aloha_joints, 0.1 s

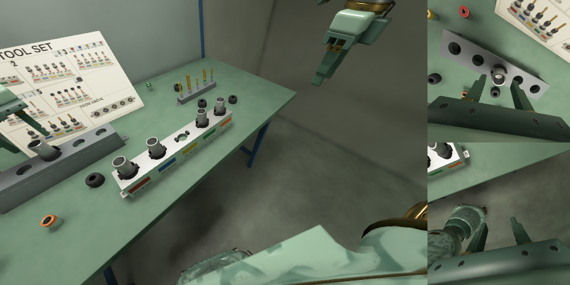R joints 159 70 -120 107 163 -134 64, 433 -388 251, 0 0 -100, 36 -93 0, 49. L joints 128 52 -110 87 -111 109 -142, 564 345 145, 0 0 -100, 66 -75 0, 53. Torso joints 214. Base. Camera 194 -25 421, 59 -20 -78, -32 -95 0
[2.230, 0.915, -1.925, 1.518, -1.941, 1.911, -2.479, 0.48, 2.767, 1.215, -2.098, 1.864, 2.849, -2.344, 1.123, 0.45, 0.214, 0.000, 0.000, 0.000]

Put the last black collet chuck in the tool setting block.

[2.182, 0.925, -1.918, 1.533, -1.945, 1.861, -2.446, 0.48, 2.768, 1.216, -2.098, 1.864, 2.849, -2.345, 1.123, 0.45, 0.214, 0.000, 0.000, 0.000]
